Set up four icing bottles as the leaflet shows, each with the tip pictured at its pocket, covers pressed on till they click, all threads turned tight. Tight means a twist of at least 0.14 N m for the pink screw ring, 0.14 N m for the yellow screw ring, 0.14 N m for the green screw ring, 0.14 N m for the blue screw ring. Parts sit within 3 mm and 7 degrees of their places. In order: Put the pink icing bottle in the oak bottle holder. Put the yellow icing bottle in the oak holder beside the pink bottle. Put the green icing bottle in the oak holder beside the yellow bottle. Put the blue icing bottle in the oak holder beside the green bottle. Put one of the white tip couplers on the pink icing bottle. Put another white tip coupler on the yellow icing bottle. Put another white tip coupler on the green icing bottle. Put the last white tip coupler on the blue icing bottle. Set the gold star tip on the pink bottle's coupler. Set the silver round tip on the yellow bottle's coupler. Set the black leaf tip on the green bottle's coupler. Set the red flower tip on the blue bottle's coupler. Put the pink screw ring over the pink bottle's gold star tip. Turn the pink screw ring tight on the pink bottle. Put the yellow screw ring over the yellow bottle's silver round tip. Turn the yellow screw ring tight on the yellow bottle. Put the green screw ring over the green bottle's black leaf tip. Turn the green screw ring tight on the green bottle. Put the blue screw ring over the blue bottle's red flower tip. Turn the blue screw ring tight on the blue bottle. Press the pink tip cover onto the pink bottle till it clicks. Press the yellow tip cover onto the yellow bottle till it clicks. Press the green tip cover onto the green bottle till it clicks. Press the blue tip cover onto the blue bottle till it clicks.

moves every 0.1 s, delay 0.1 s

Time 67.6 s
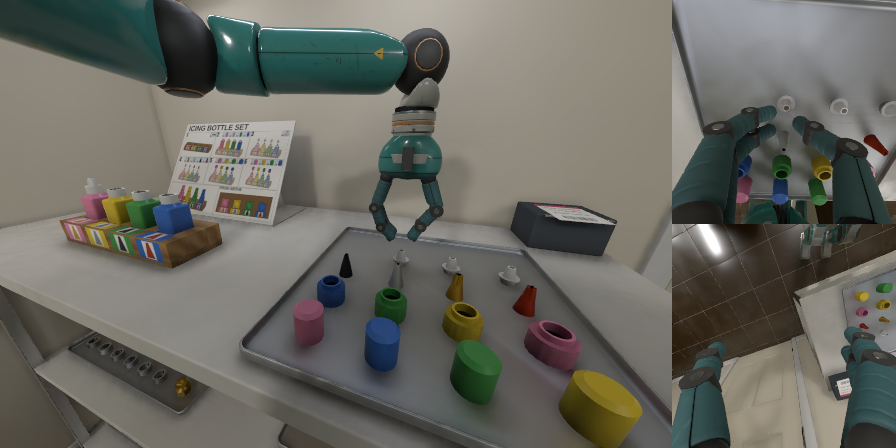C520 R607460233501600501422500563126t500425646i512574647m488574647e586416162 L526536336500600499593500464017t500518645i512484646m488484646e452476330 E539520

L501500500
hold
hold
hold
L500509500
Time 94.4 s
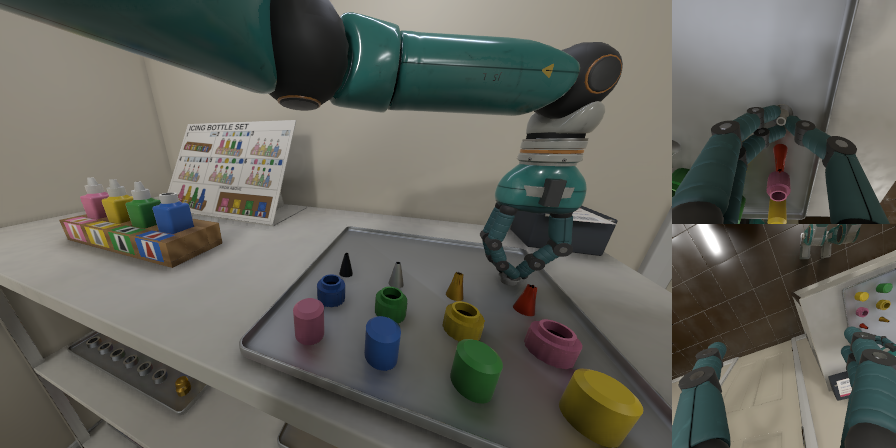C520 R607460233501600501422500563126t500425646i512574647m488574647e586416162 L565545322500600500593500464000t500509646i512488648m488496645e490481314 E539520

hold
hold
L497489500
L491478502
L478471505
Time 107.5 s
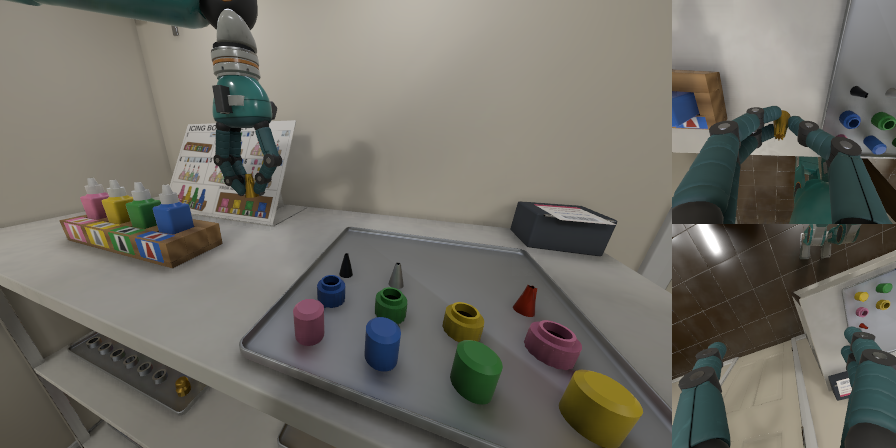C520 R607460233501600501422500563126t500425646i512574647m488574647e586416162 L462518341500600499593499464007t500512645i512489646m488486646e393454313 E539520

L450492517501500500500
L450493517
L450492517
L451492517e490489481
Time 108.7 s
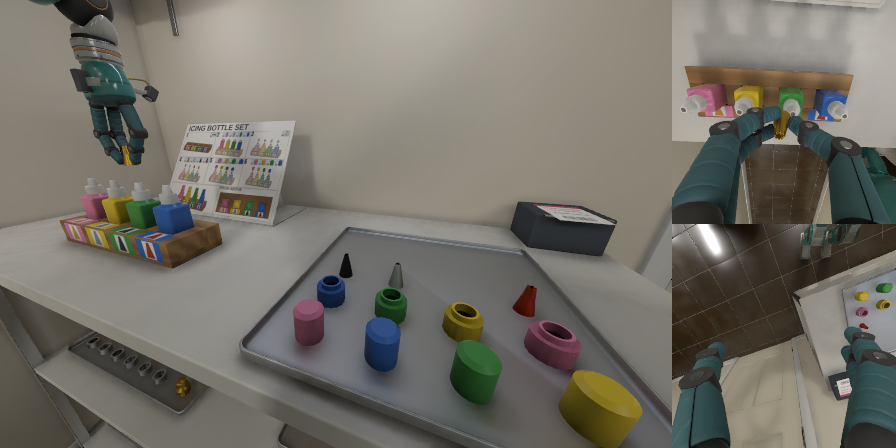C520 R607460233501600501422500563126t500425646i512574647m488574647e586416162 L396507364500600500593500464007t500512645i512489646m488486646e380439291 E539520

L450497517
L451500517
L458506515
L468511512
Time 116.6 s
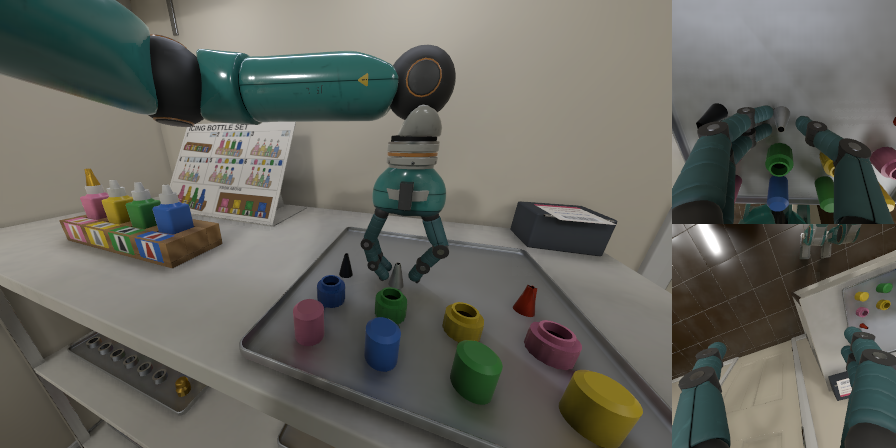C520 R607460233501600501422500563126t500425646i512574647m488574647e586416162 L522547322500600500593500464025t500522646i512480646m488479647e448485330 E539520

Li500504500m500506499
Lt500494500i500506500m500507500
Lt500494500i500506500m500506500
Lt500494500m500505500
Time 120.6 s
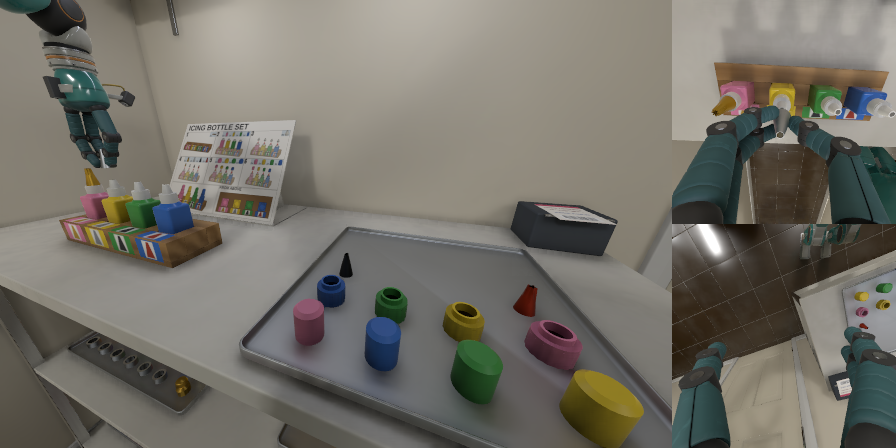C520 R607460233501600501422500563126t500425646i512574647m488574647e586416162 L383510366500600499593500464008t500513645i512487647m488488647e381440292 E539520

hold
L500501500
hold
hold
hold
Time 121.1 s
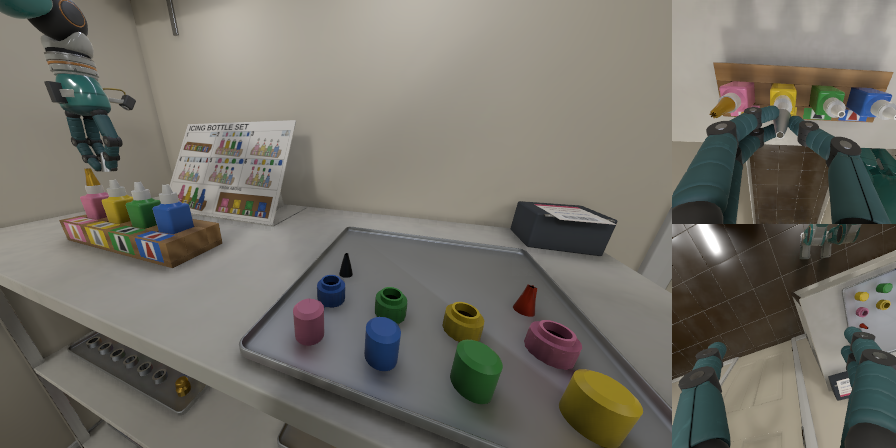C520 R607460233501600501422500563126t500425646i512574647m488574647e586416162 L383511366500600500593500464008t500513645i512487647m488488647e381440292 E539520

L501507500
L501514501
L501515500
L500512500
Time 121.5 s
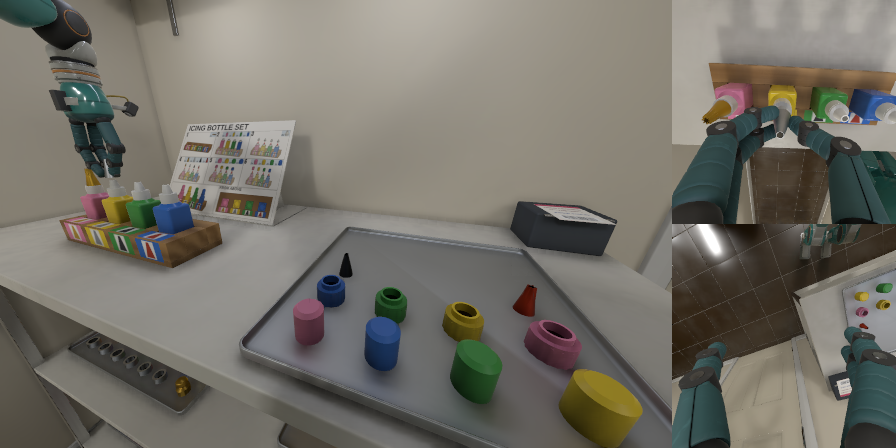C520 R607460233501600501422500563126t500425646i512574647m488574647e586416162 L383515366500600500593500464008t500513645i512487647m488488647e381440293 E539520

L500509500
L500507500
L500505500
L500503500
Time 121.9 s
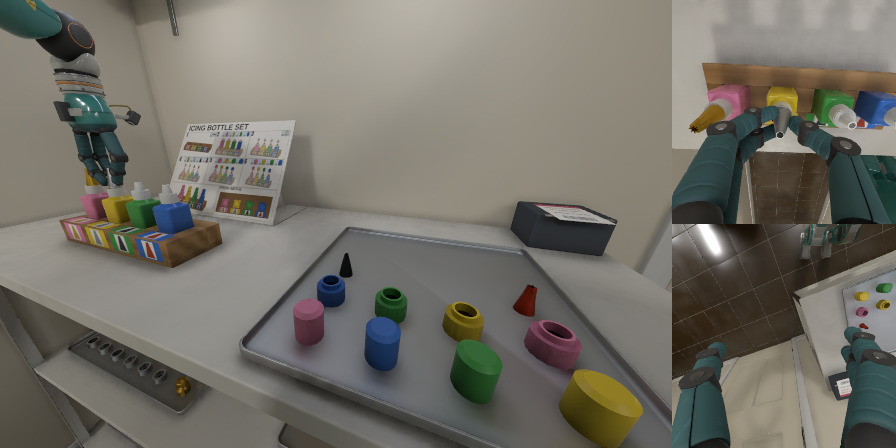C520 R607460233501600501422500563126t500425646i512574647m488574647e586416162 L383519366500600500593500464008t500513645i512487647m488488647e381441294 E539520

hold
L500501500
hold
L500500500500500499500
hold
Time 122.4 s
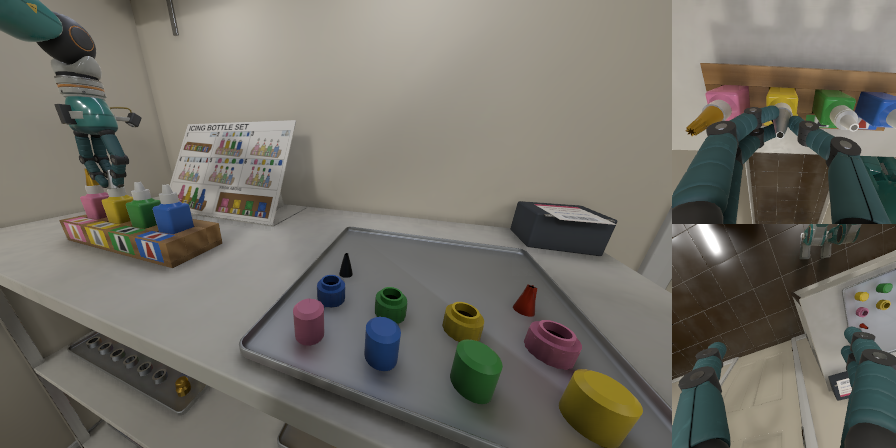C520 R607460233501600501422500563126t500425646i512574647m488574647e586416162 L383519366500600500593500464008t500513645i512487647m488488647e381441294 E539520

hold
Lt500494498i500506498m500505499
Lt500498499i500502499m500502499
Lt500501500i500499500m500499500
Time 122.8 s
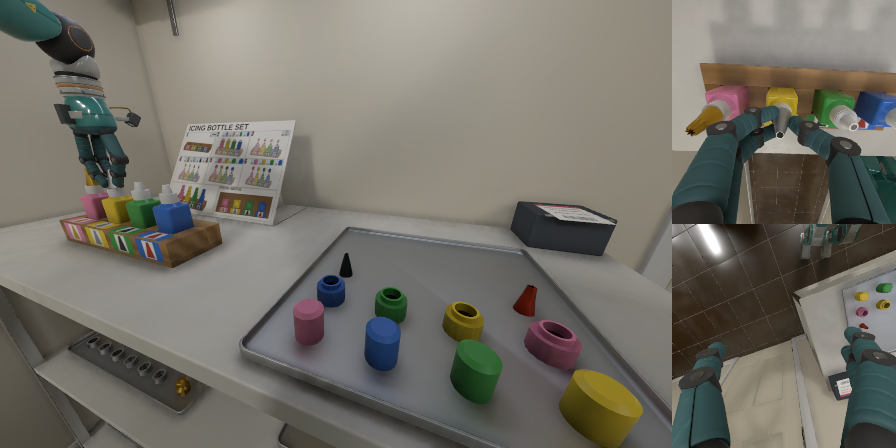C520 R607460233501600501422500563126t500425646i512574647m488574647e586416162 L383519366500600500593499464008t500513645i512487647m488488647e381441294 E539520

Lt500502500i500498500m500498500
Lt500503500i500496500m500496500
Lt500504500i500495500m500496500
Lt500506500i500493500m500493500
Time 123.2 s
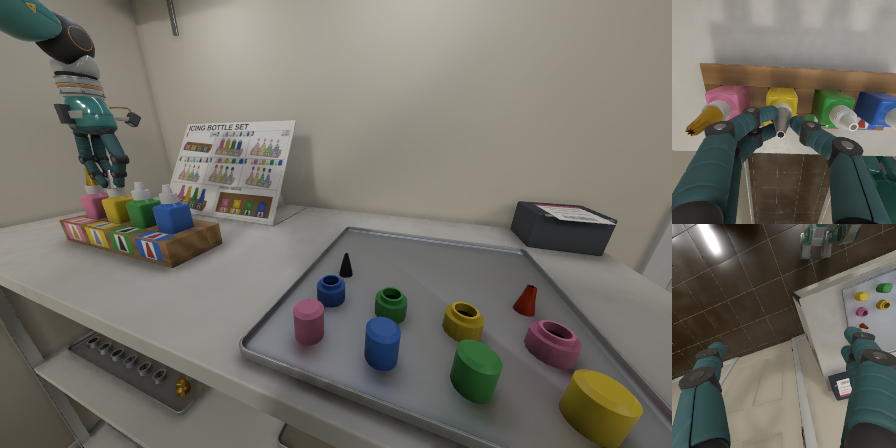C520 R607460233501600501422500563126t500425646i512574647m488574647e586416162 L383519366501600500593499464013t500515646i512485647m488486647e381441294 E539520

Li500496500
L500499500
L500489500
L500478500
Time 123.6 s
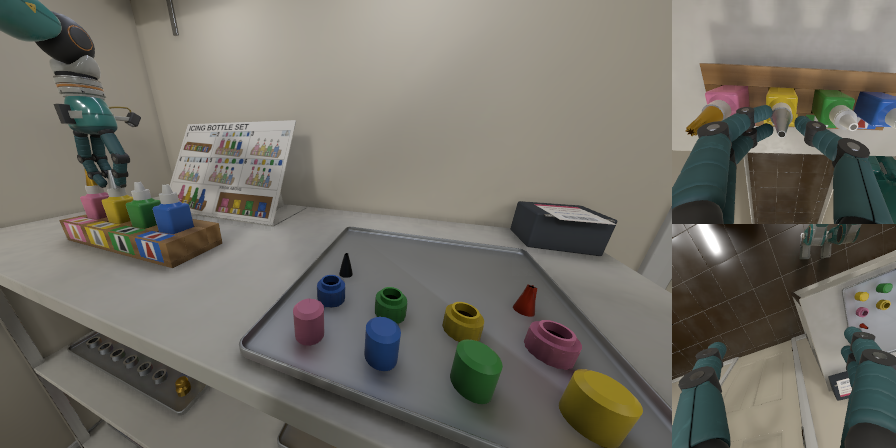C520 R607460233501600501422500563126t500425646i512574647m488574647e586416162 L383519366501600500593499464024t500521646i512479647m488480647e381441294 E539520

L507471497
L517469494
L532478490e497495492
L544491486e497497494
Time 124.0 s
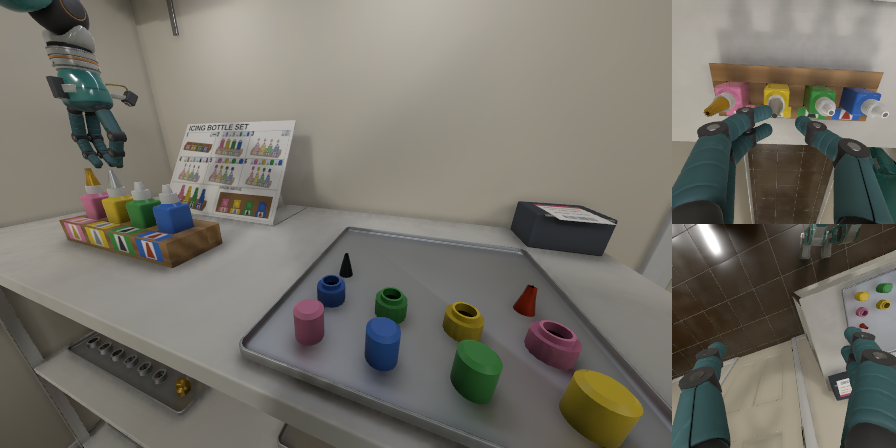C520 R607460233501600501422500563126t500425646i512574647m488574647e586416162 L387508365501600500593500464025t500521646i512479647m488479647e380438291 E539520

L550501485
L550506484
L551509484
L550511484
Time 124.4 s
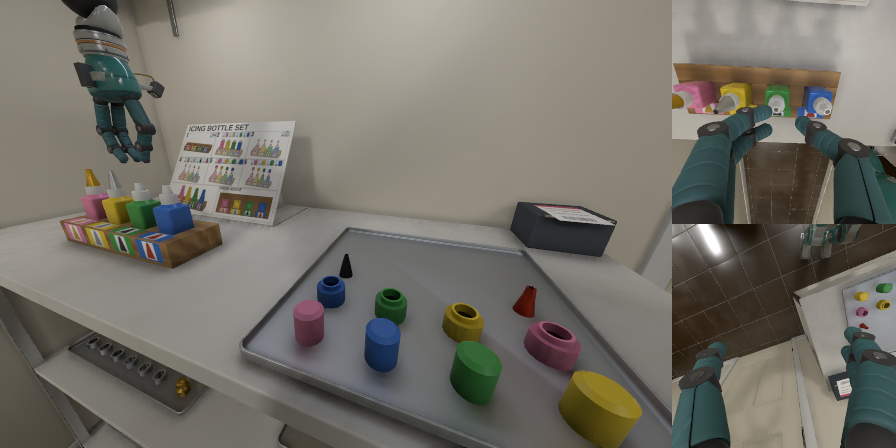C520 R607460233501600501422500563126t500425646i512574647m488574647e586416162 L407507359500600500593500464025t500521646i512479647m488479647e380438289 E539520

L550512485499500500500
L550511485
L549511485500500500500
L549511484
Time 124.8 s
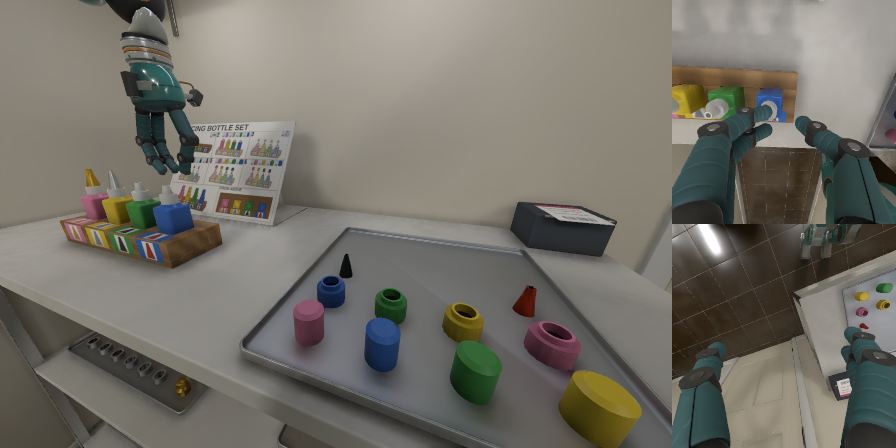C520 R607460233501600501422500563126t500425646i512574647m488574647e586416162 L430512352500600500593500464025t500521646i512479647m488479647e382441295 E539520

L550511484
L550511485
L550511485
L550510485e526524530
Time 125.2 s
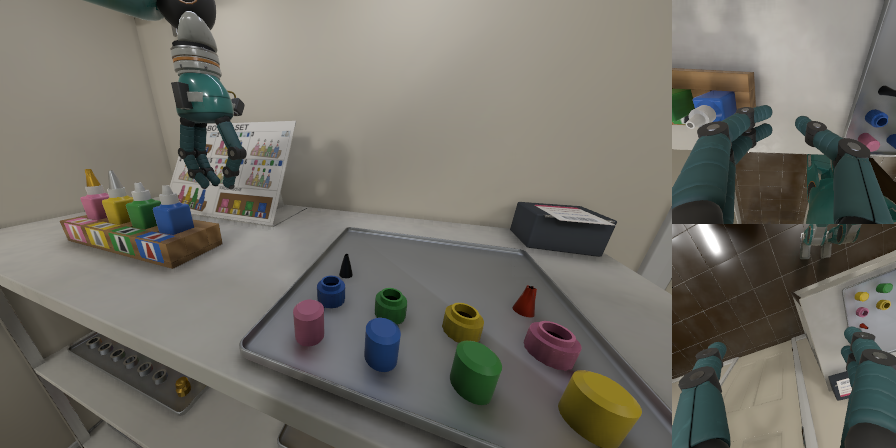C520 R607460233501600501422500563126t500425646i512574647m488574647e586416162 L451517345500600500593500464025t500521646i512479647m488479647e388450306 E539520

L550511484e531522529
L550511484e535524528
L550511485e538524526
L549512485
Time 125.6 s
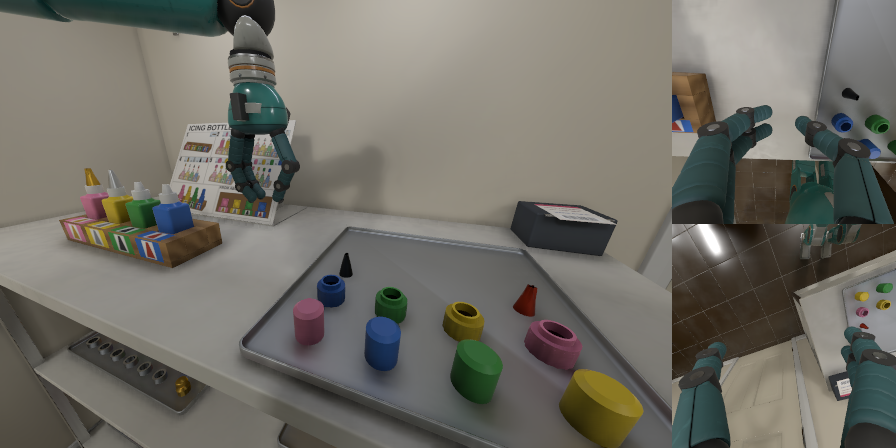C520 R607460233501600501422500563126t500425646i512574647m488574647e586416162 L474521338500600500593500464025t500521646i512479647m488479647e401460319 E539520

L548515485
L547517486
L540521488
L530523490
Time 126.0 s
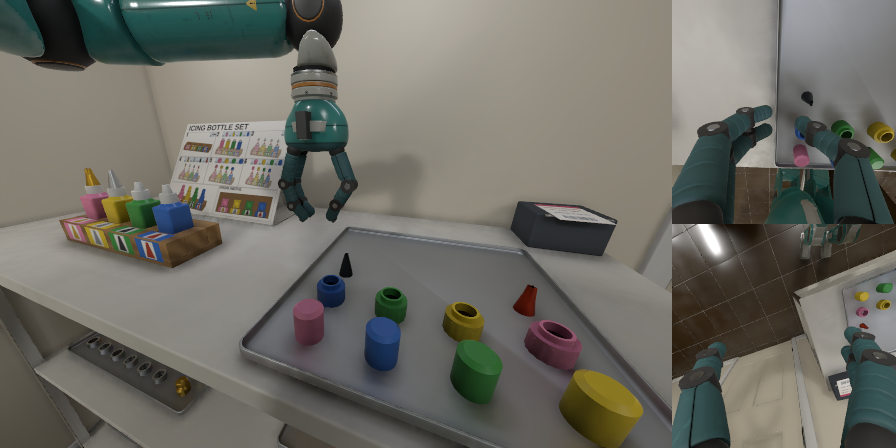C520 R607460233501600501422500563126t500425646i512574647m488574647e586416162 L495527332500600500593500464025t500521646i512479647m488479647e420470328 E539520

L517518495
L507513498
L502508499
L501505500
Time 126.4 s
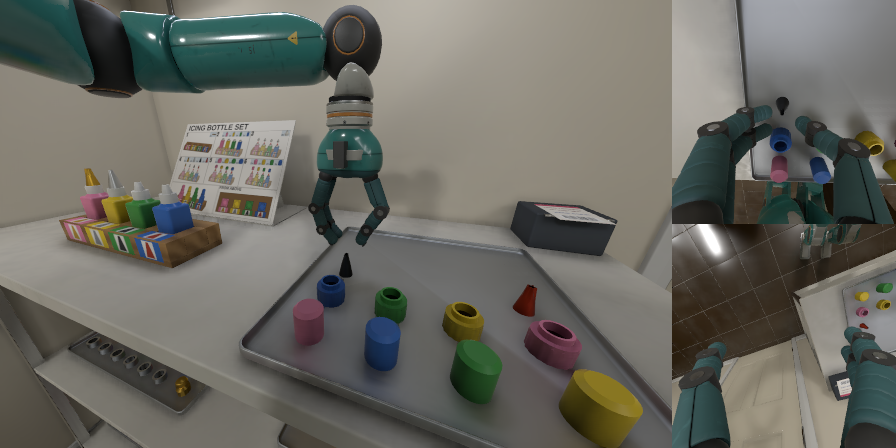C520 R607460233501600501422500563126t500425646i512574647m488574647e586416162 L504535329500600500593500464025t500521646i512479647m488479647e429476330 E539520

L500502500
hold
hold
hold
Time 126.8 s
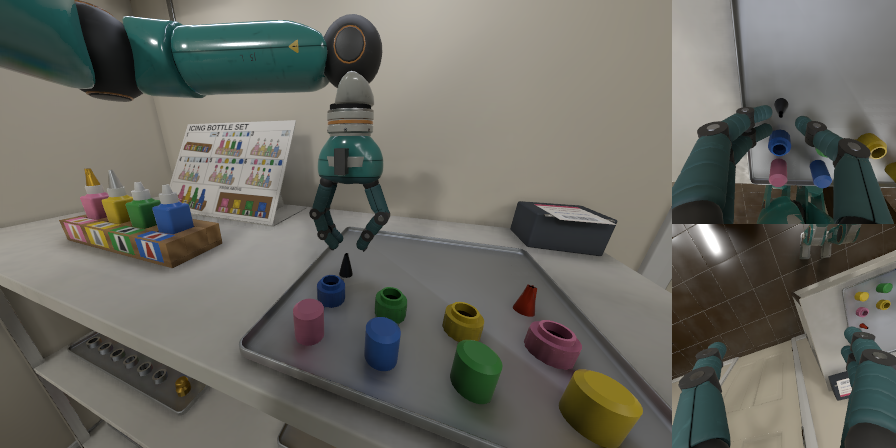C520 R607460233501600501422500563126t500425646i512574647m488574647e586416162 L504537329500600500593500464025t500521646i512479647m488479647e429477330 E539520

L500512500
L500524500
L499527500
L499523501t500495500i500505500m500505500
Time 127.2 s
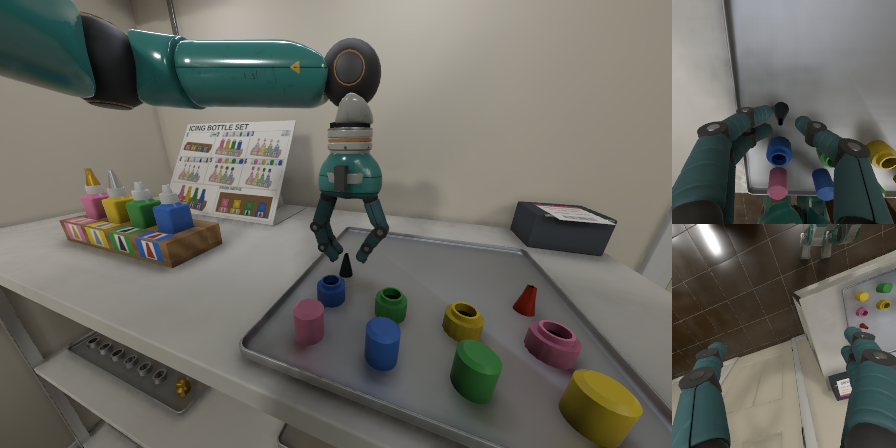C520 R607460233501600501422500563126t500425646i512574647m488574647e586416162 L504543329500600500593500464025t500521646i512479647m488479647e429479330 E539520

L500514501500500500500t500494500m500506500
Lt500494500i500505500
Lt500494500i500506500m500506500
Lt500494500i500505500m500506500
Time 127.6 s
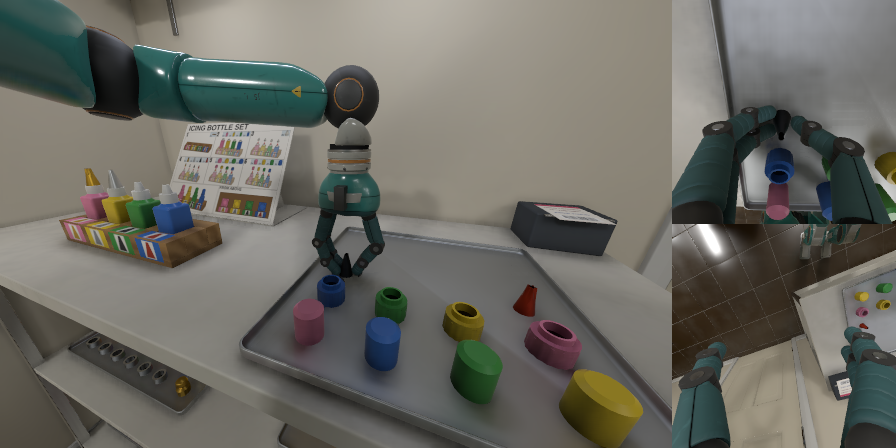C520 R607460233501600501422500563126t500425646i512574647m488574647e586416162 L503548329500600500593500464014t500516646i512484647m488485647e429482329 E539520

Lt500494500i500505500m500506500
Lt500498499i500501499m500502499
Lt500495497i500504498m500504497
Lt500492495i500506497m500507496
L500498500t500490496i500507498m500508497
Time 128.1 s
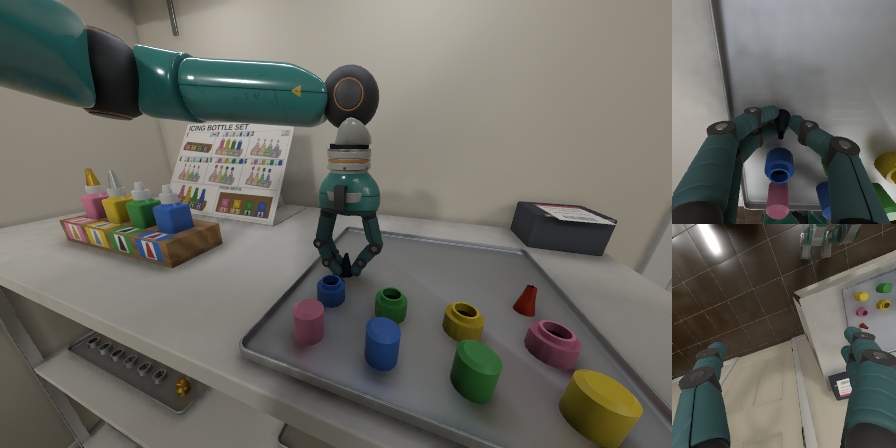C520 R607460233501600501422500563126t500425646i512574647m488574647e586416162 L503548329500600500593500464010t500514646i512486647m488487647e429482329 E539520

L499488500i500507498m500507498
L497477500
L486468503
L473465508i500507497
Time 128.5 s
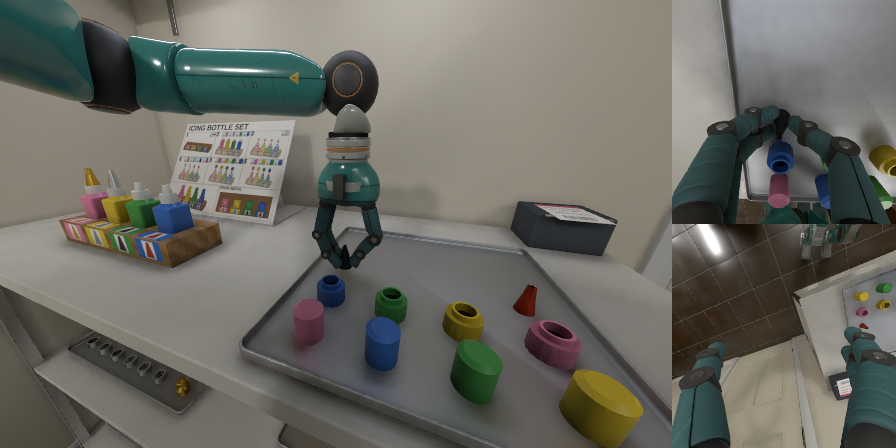C520 R607460233501600501422500563126t500425646i512574647m488574647e586416162 L503543329500600500593500464008t500512645i512487647m488487647e428480330 E539520

L462469511
L456475513
L453480514
L452484514
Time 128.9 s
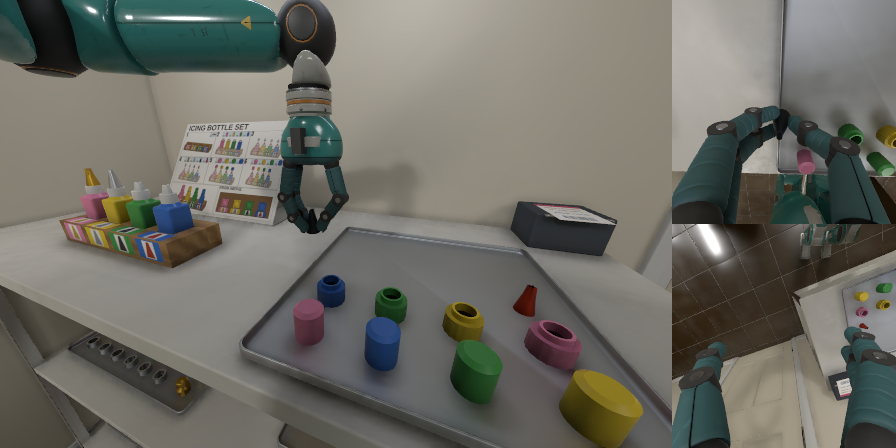C520 R607460233501600501422500563126t500425646i512574647m488574647e586416162 L488530333500600500593500464008t500512646i512487647m488487647e413469326 E539520

L451486514
L451486514
L451486514
L451486515
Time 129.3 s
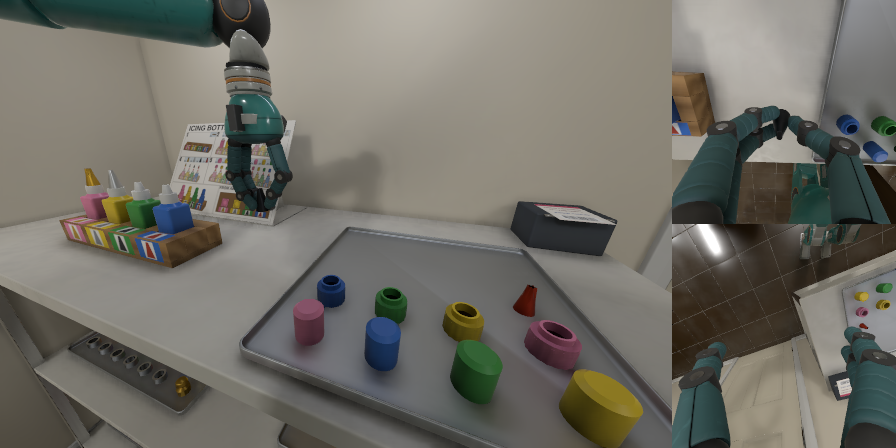C520 R607460233501600501422500563126t500425646i512574647m488574647e586416162 L466523340500600500593500464008t500512646i512487646m488487647e396458315 E539520

L451487515
L451487514
L451487515
L451486515
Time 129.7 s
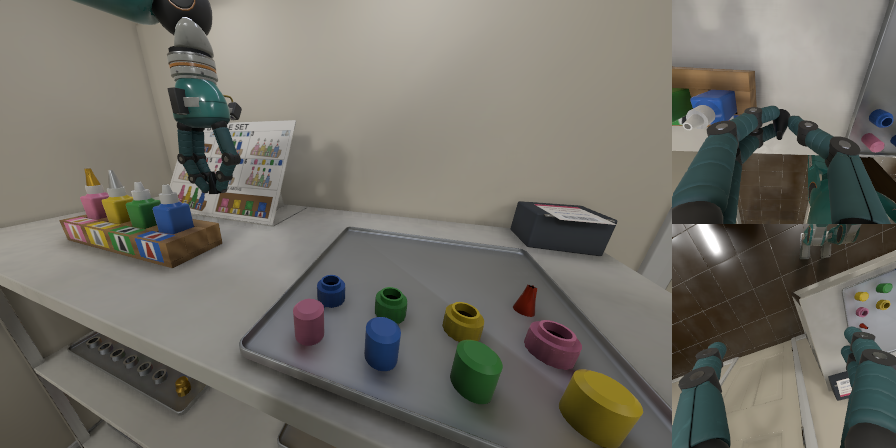C520 R607460233501600501422500563126t500425646i512574647m488574647e586416162 L445517346500600500593500464008t500512646i512487646m488487647e385446302 E539520

L451486515e490486478
L451487514
L451489515
L451491515
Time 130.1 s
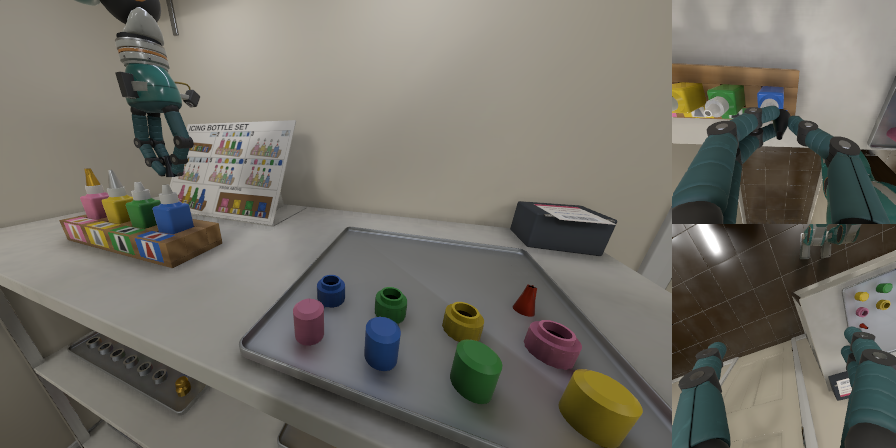C520 R607460233501600501422500563126t500425646i512574647m488574647e586416162 L423511353501600500593499464008t500512646i512487646m488487647e381439292 E539520

L458496513
L467500510
L479504506
L489506503
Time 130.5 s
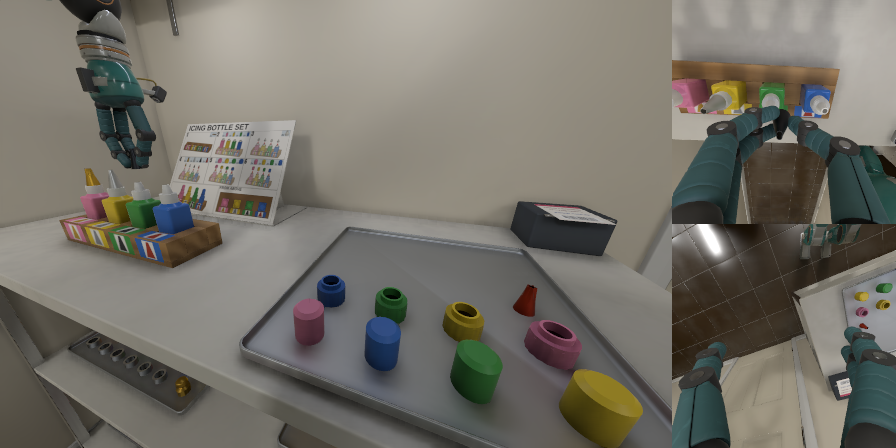C520 R607460233501600501422500563126t500425646i512574647m488574647e586416162 L405509358500600499593500464008t500512646i512487646m488487647e380437289 E539520

L496505501
L499503501
hold
L500501500
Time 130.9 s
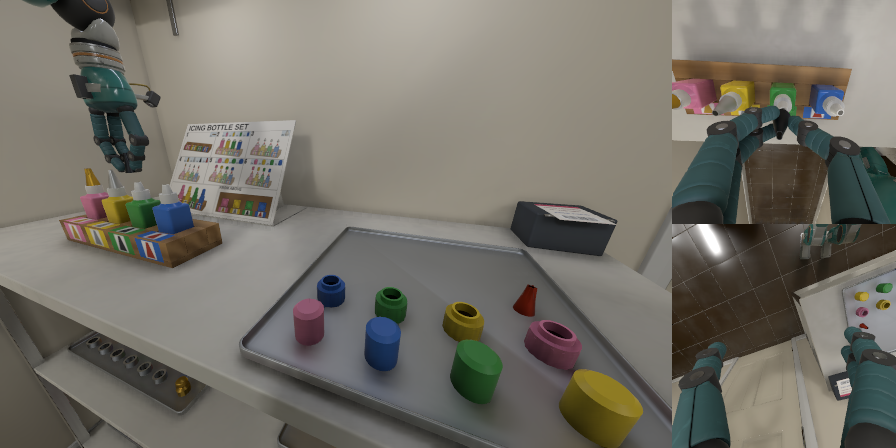C520 R607460233501600501422500563126t500425646i512574647m488574647e586416162 L402511359500600499593500464008t500512646i512487646m488487647e380437289 E539520

hold
hold
hold
L502507500
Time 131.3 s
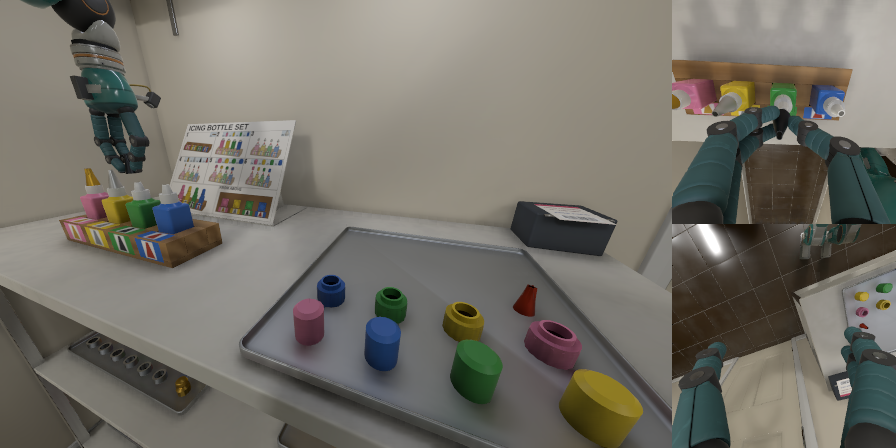C520 R607460233501600501422500563126t500425646i512574647m488574647e586416162 L402511359500600500593500464008t500512646i512487646m488487647e380437289 E539520

L503515500
L502516501
L500513501
L500510500
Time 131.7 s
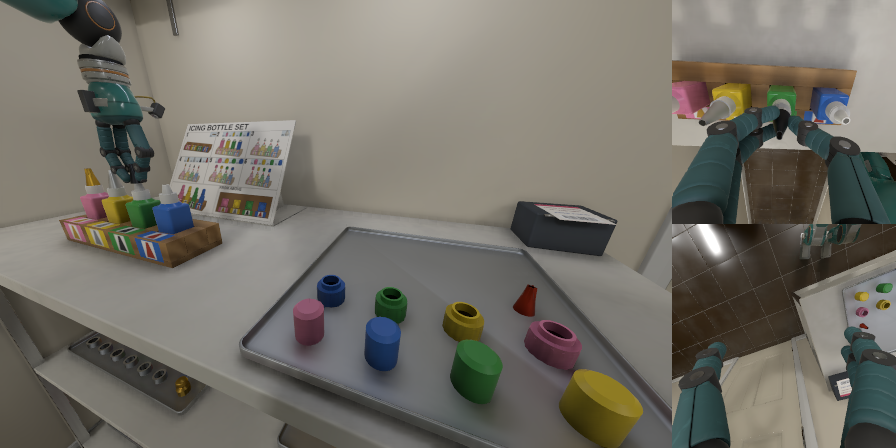C520 R607460233501600501422500563126t500425646i512574647m488574647e586416162 L402516359500600499593500464008t500512646i512487646m488487647e380438290 E539520

L500507500
L500504500
L500503500
hold
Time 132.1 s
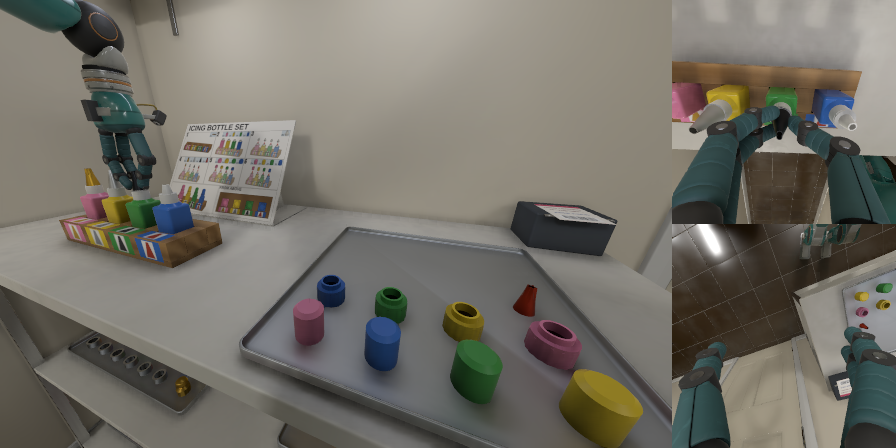C520 R607460233501600501422500563126t500425646i512574647m488574647e586416162 L402519359500600500593500464008t500512646i512487646m488487647e381438291 E539520

hold
Lt500494497i500505498m500505498
L500500500t500498499i500502499m500502499
Lt500501500i500499500m500499500
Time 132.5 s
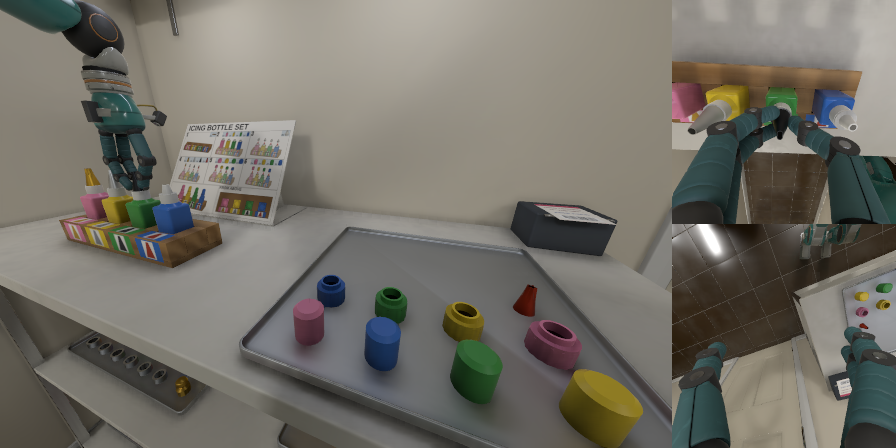C520 R607460233501600501422500563126t500425646i512574647m488574647e586416162 L402519359500600500593500464008t500513646i512487646m488487647e381438291 E539520

Lt500502500i500498500m500498500
Lt500503500i500496500m500496500
Lt500504500i500496500m500495500
Lt500507500i500493500m500493500
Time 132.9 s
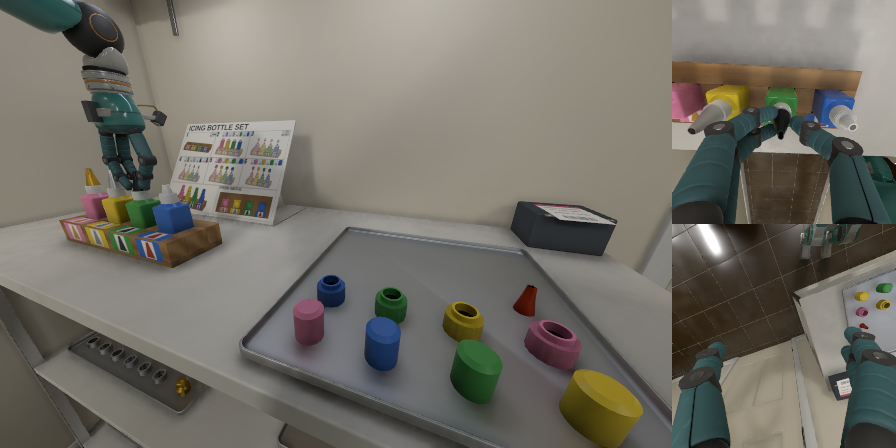C520 R607460233501600501422500563126t500425646i512574647m488574647e586416162 L402519359500600500593500464014t500515646i512484646m488485647e381438291 E539520

L500499500i500496500m500495500
L500491500m500497500
L502480499
L512474495
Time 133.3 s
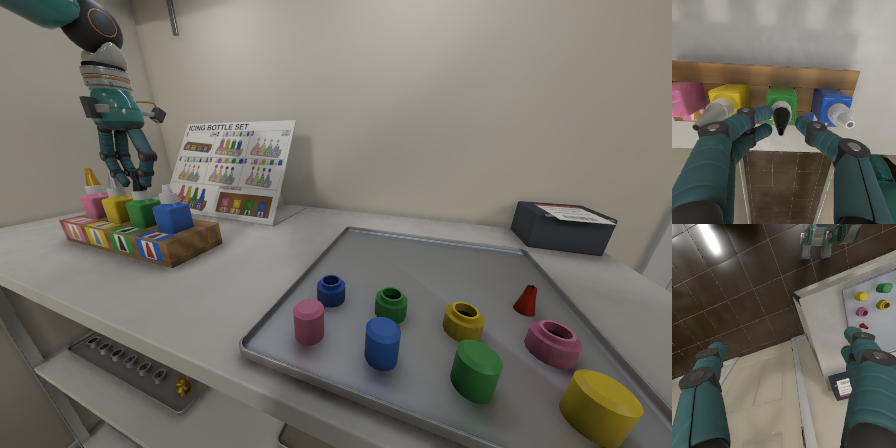C520 R607460233501600501422500563126t500425646i512574647m488574647e586416162 L402517359500600500593500464025t500522646i512480647m488479647e381438291 E539520

L525476491
L538485487
L546495485
L549503484
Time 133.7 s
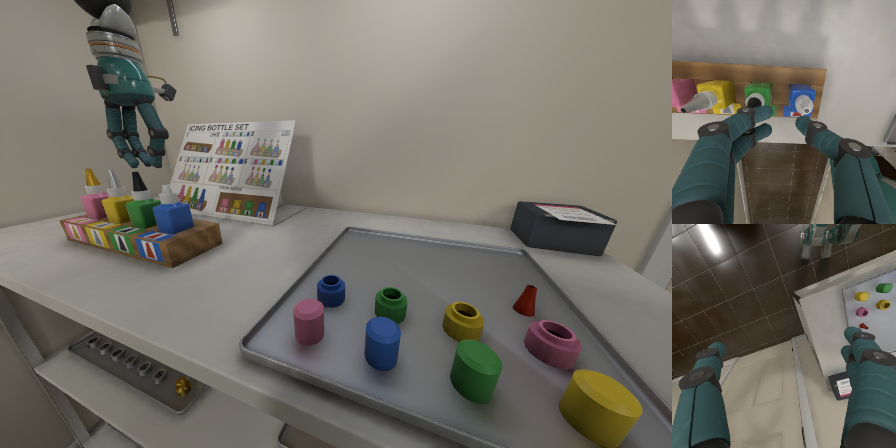C520 R607460233501600501422500563126t500425646i512574647m488574647e586416162 L415508355500600500593500464025t500522646i512480647m488479647e381436289 E539520

L550507484
L549509484
L549510483
L549510483
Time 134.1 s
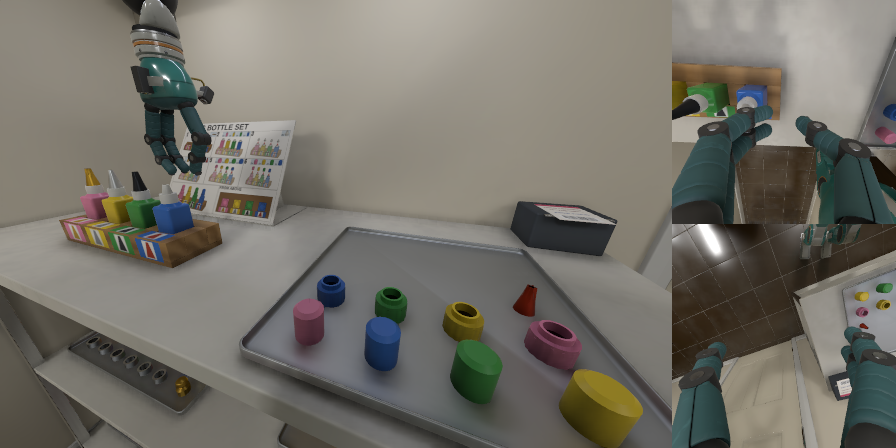C520 R607460233501600501422500563126t500425646i512574647m488574647e586416162 L437511348500600500593500464025t500522646i512480647m488479647e383440296 E539520

L549510484
L549511484
L549511484e524525531
L549510484e530523530
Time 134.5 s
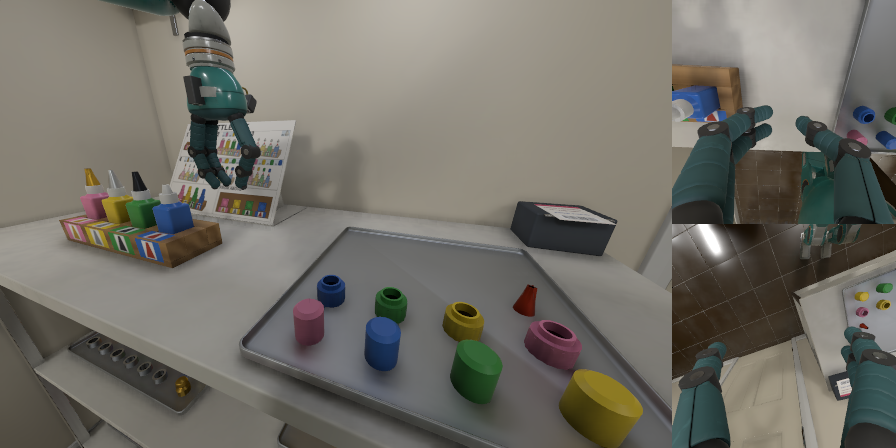C520 R607460233501600501422500563126t500425646i512574647m488574647e586416162 L459516340500600500593500464025t500522646i512480647m488479647e389451308 E539520

L550509484e534526530
L549510484e538527528
L549511484e542525525
L549509484e544521521
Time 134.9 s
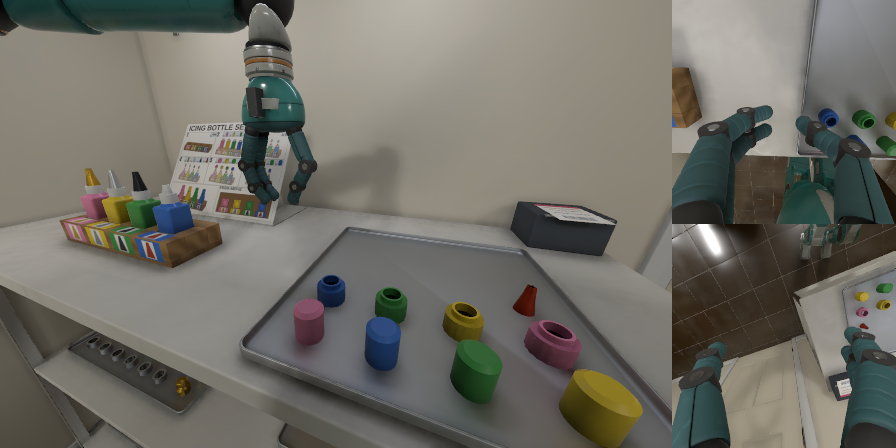C520 R607460233501600501422500563126t500425646i512574647m488574647e586416162 L480520333500600500593500464025t500522646i512480647m488479647e404462321 E539520

L549510483
L549511484
L550510484
L549510484
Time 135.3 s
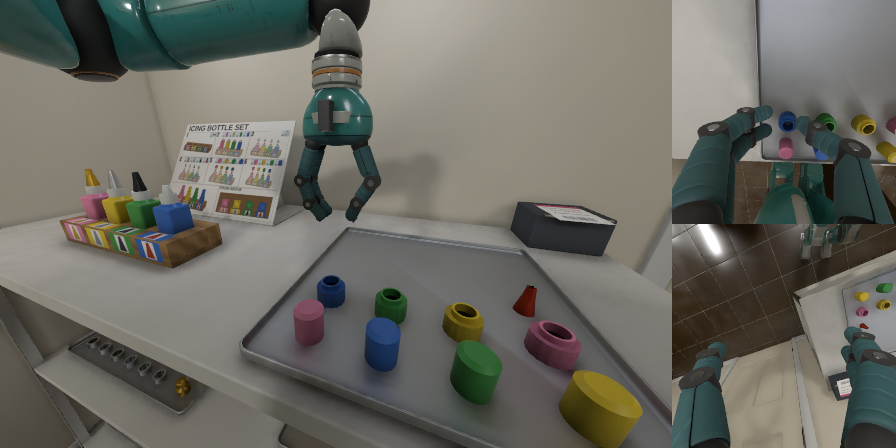C520 R607460233501600501422500563126t500425646i512574647m488574647e586416162 L502525326500600500593500464025t500522646i512480647m488479647e425471329 E539520

L549510484
L549510484
L549510484
L549510484
